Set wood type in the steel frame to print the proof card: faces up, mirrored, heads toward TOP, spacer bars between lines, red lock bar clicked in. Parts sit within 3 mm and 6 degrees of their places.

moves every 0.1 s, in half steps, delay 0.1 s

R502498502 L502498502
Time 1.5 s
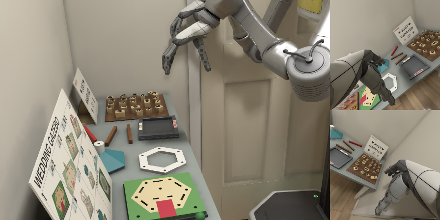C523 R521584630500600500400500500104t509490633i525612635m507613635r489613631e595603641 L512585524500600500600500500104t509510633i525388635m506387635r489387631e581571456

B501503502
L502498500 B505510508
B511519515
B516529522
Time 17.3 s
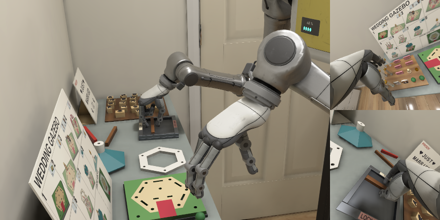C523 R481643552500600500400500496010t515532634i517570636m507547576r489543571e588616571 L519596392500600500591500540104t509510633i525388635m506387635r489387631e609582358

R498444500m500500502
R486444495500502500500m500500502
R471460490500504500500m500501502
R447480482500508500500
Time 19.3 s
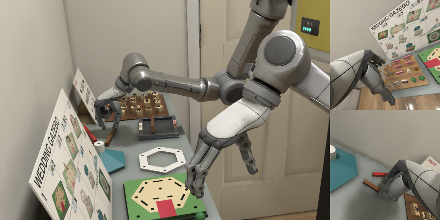C523 R444638540500600500401500513011t515532634i517570636m507547580r489543571e550614556 L519596392500600500591500540104t509510633i525388635m506387635r489387631e610582358

R504528502500498500500
R502530500t500501500i500497500
R502522500t501505500i501494500
R502510500i501494500
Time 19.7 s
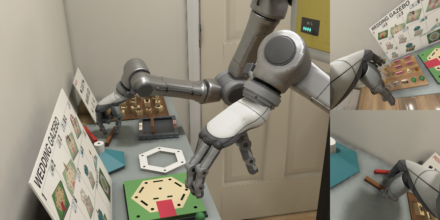C523 R444644540501600500401501512010t515532634i517569636m507547580r489543571e552614556 L519596392500600500591500540104t509510633i525388635m506387635r489387631e610582358

Rt501504500i501494500
Rt500504500i500494500
Rt500504500i500494500
Rt500502499i500496498
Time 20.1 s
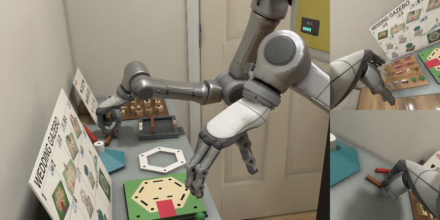C523 R445645540500600500401500512002t516537634i517562636m507547580r489543571e553614556 L519596392500600500591500540104t509510633i525388635m506387635r489387631e610582358

Rt500506498i501492497m500500498r500500498
Rt501511496i502489495m500500496r500500497
R502494500t501512496i502489496r500500497
R502468500t501512496i502488496m500500497r500500497
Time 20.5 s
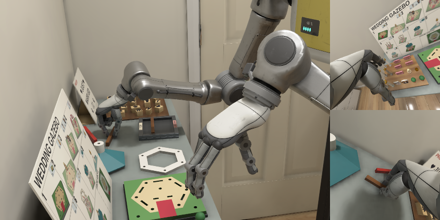C523 R445645540500600500401500512001t516537634i517561636m507547578r489543569e553614556 L519596392500600500591500540104t509510633i525388635m506387635r489387631e609582358

R504444502t501512497m500500497r500500497
R520440505502498500500t501511497m500500497r500500497
R541450511502496500500t501511497m500500497r500501497
R573470519504492500500t501511497m500500497r500501497
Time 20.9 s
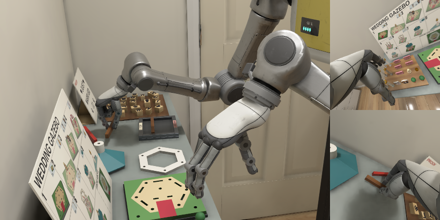C523 R446636541500600501401500512000t516538634i517561636m507548574r489544566e552614557 L519596392500600500591500540104t509510633i525388635m506387635r489387631e609582358

R598488525506488498500t501511497m500500497r500501497
R616498531508486499500t501512497m500500497r500501497
R622500531508486499500t501512496m500500497e605506550
R616500529506486498500t500512496m500501497r500501499
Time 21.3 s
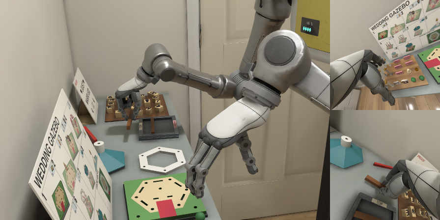C523 R465632546499600505400499504000t516538634i517560636m507548570r489545562e568617564 L519596392500600500591500540104t509510633i525388635m506387635r489387631e610582358

R604502528506488498500t500511496r500501499
R583508522504490496500t500511497
R557512514502494496500t500511497
R530514506t500512497
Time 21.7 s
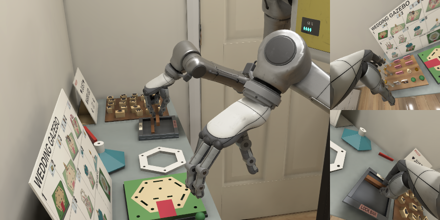C523 R487633551499600510400499495001t516538634i517561636m507549568r489546560e589616573 L519595392500600500591500540104t509510633i525388635m506387635r489387631e609582358

R512514503500498500500t500512496
R504512502t500512496
R502506502t500512496
Rt500511497
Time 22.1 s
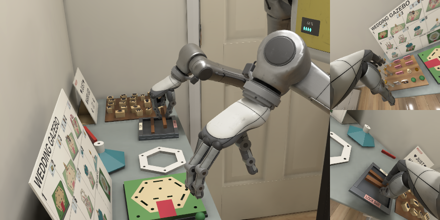C523 R491636552499599510400500494001t516538634i517561636m507549568r489546560e595615573 L519596392500600500591500540104t509510633i525388635m506387635r489387631e609582358

R502500500t500511497
Rt500511497
Rt500512496
Rt500512496
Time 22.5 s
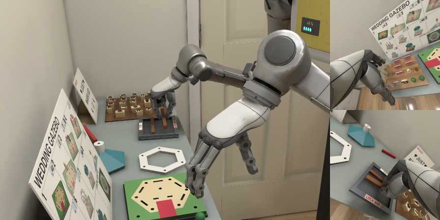C523 R491636552499599510400500494001t516538634i517560636m507549568r489546560e595615573 L519596392500600500591500540104t509510633i525388635m506387635r489387631e609582358

Rt500512496
Rt500511497
Rt500511497
R500500502t500511497
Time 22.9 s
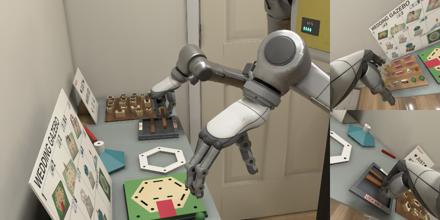C523 R491636552499599510400500494001t516538634i517561636m507549568r489546560e595615573 L519596392500600500591500540104t509510633i525388635m506387635r489387631e609582358

R500510502500504500500t500512496
R500520500500506498500t500512496
R502520498498504500500t500512496
R502516500496502500500t500511497
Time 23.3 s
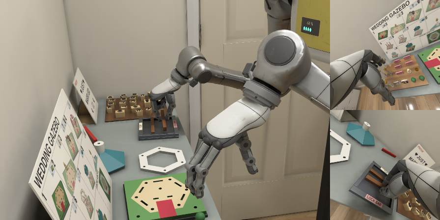C523 R491639552500599510400500496001t516538634i517561636m507549568r489546560e595616572 L519596392500600500591500540104t509510633i525388635m506387635r489387631e609582358

R502512502492500499500t500511497
R502510504490500501500t500511496
R502508504488500501500t500512496
R502508504490500499500t500509497i502491497
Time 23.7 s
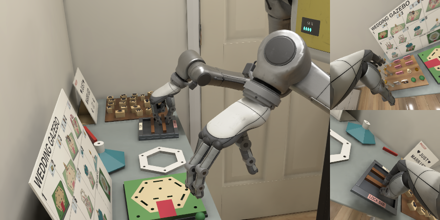C523 R490641552500600506400500496001t516537634i517560636m507549568r489546560e597615572 L519596392500600500591500540104t509510633i525388635m506387635r489387631e609582358

R502504504494500500500t500503499i501497499
Rt500499500i499500500
Ri499501500
Rt500499500
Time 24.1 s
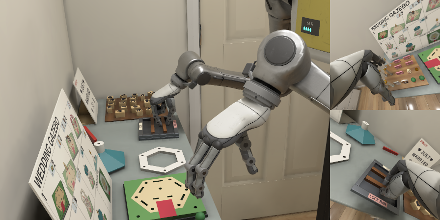C523 R491643552500600500400500497003t516536634i517562636m507549568r489546560e598615573 L519596392500600500591500540104t509510633i525388635m506387635r489387631e609582358

Rt500499500i500501500
Rt500497500i500503499
Rt499494500i499508499m500499503r500499503
Rt499495500i499507500m500499505r500498506
Rt500498500m499499508r500498508
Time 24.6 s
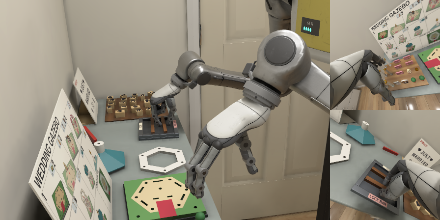C523 R491643552500600500400500497008t516533634i517565635m507548568r489546561e598615573 L519596392500600500591500540104t509510633i525388635m506387635r489387631e609582358

Rt500501500m499499506r500499506
Rm500501504r500499505
Rm500500502
Rm500500502
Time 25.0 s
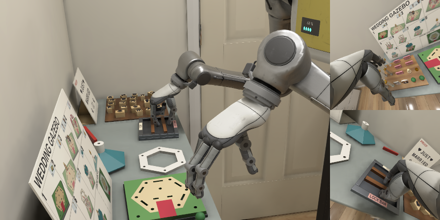C523 R491643552500600500400500497011t515531634i516570636m507547576r489544569e598615573 L519596392500600500591500540104t509510633i525388635m506387635r489387631e609582358

Rm500500502
Rm500500502
R502498500m500500502
R504498500t500502500i500497500
Rt501505500i501494500
Ri501493500
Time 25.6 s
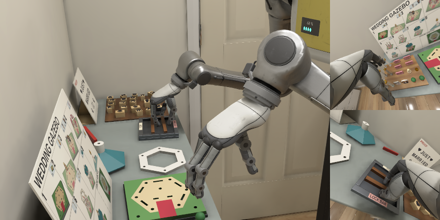C523 R491643552500600500400500497009t516532634i516568636m507547580r489543571e598615573 L519596392500600500591500540104t509510633i525388635m506387635r489387631e609582358

Rt501505500i501493500
Rt501504500i501494500
Rt500504500i500495500
Rt500503499i500495498
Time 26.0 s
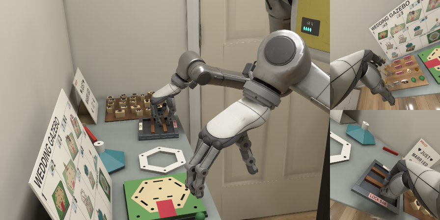C523 R491643552500600500400500497001t516537635i518562637m507547580r489543571e598615573 L519596392500600500591500540104t509510633i525388635m506387635r489387631e609582358

Rt500507497i501491496m500500498r500501498
Rt501512496i502487495m500500496r500500497
Rt501512496i502489496r500500497
Rt501512496i502489496m500500497r500500497
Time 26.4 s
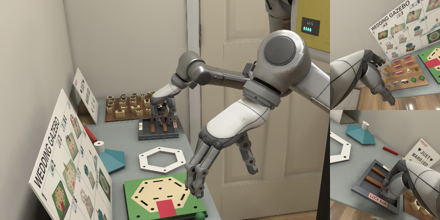C523 R491643552500600500400500497000t516537634i517560636m507547577r489544569e598615573 L519596392500600500591500540104t509510633i525388635m506387635r489387631e609582358

Rt501512497m500500497r500500497
Rt501511497i502488496m500500497r500500497
Rt501511497m500500497r500501497
R500498500500504500500t501511497m500500497r500501497
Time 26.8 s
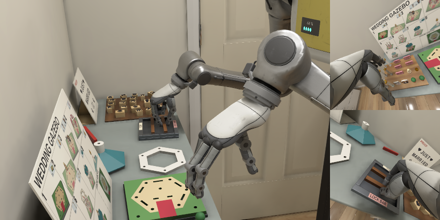C523 R491643552500600500400500497000t516538634i517561636m507547573r489544565e598615573 L519596392500600500591500540104t509510633i525388635m506387635r489387631e609582358

R498496500500506500500t501511497m500500497r500501497
Rt501511497m500500497
R502500500500502500500t501512496m500501497r500501498
Rt501512496
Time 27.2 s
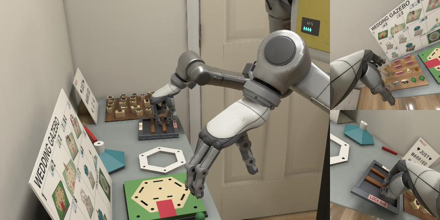C523 R490643552500600500400500499000t516537634i518560636m507547570r489545561e597616571 L519596392500600500591500540104t509510633i525388635m506387635r489387631e609582358

R502500502t500509497i501491497
Rt500503499i500497499m500500501r500500501
Rt500499500i500501500m500499501r500499501
hold
Rt500499500
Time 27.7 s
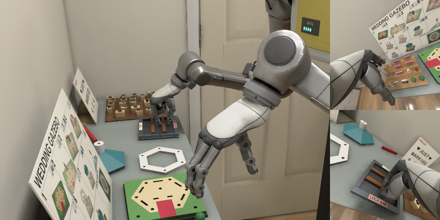C523 R490643552500600500400500500002t516536634i517562636m507548569r489545561e598616571 L519596392500600500591500540104t509510633i525388635m506387635r489387631e609582358

Rt500499500i500501500
Rt500497500i500503500
Rt499494500i499508499m500500502r500499503
Rt499495500m500497504r500499506
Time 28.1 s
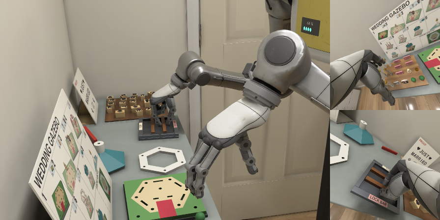C523 R490643552500600500400500500006t516534634i517564636m507548569r489545561e598616571 L519596392500600500591500540104t509510633i525388635m506387635r489387631e609582358

Rt500498500i499504500m500499507r500499506
Rt500501500m500501505r500500506
Rm500501503
Rm499500502r500500503
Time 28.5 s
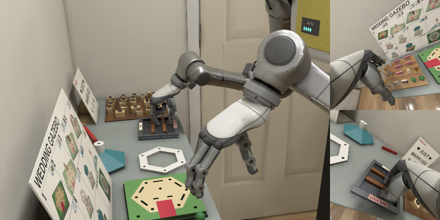C523 R490643552500600500400500500011t515531634i516570636m507547576r489543569e598616571 L519596392500600500591500540104t509510633i525388635m506387635r489387631e609582358

Rm499500502
Rm500500502
R502494500t500499500i500501500m500500502
R502470500t499496500i500504500m500501502
R502446502
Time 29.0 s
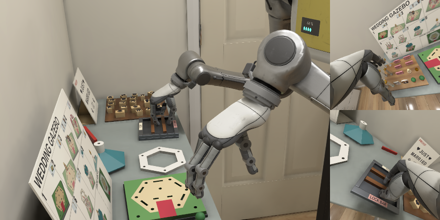C523 R491642552501600500400501500011t515531634i516570636m507546579r489543571e598616571 L519596392500600500591500540104t509510633i525388635m506387635r489387631e609582358

R499446516500506500500
R496460532500516500500
R494480558500528500500
R492492580500540500500
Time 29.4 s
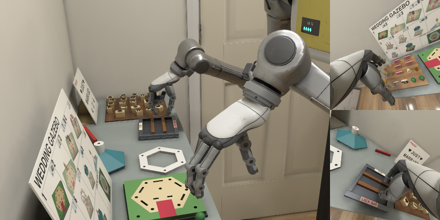C523 R490632557500600500400500508017t515527634i517573636m507547580r489543571e594616573 L519596392500600500591500540104t509510633i525388635m506387635r489387631e609582358

R489498591500546500500
R489500597502548500500
R489500593502546500500
R492500584502542500500
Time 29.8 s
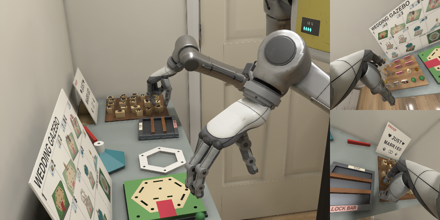C523 R487632577500600499409500541017t515527634i517573636m507547580r489543571e591616571 L519596392500600500591500540104t509510633i525388635m506387635r489387631e609582358

R493506566504534500500
R497512546504524500500
R500516524502512500500
R501516508
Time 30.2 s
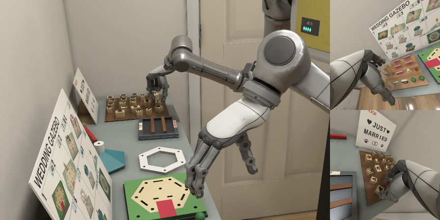C523 R486633589500600500419500559017t515527634i517573636m507547580r489543571e587617569 L519596392500600500591500540104t509510633i525388635m506387635r489387631e609582358

R502512500
R502506500
R500502500
hold
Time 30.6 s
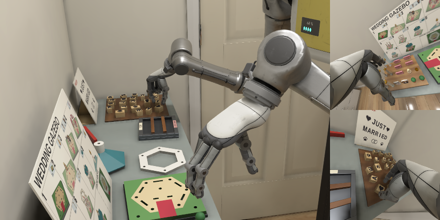C523 R486636590500600500420500560017t515527634i517573636m507547580r489543571e588617569 L519596392500600500591500540104t509510633i525388635m506387635r489387631e609582358

R502500500
hold
hold
hold
R502506502
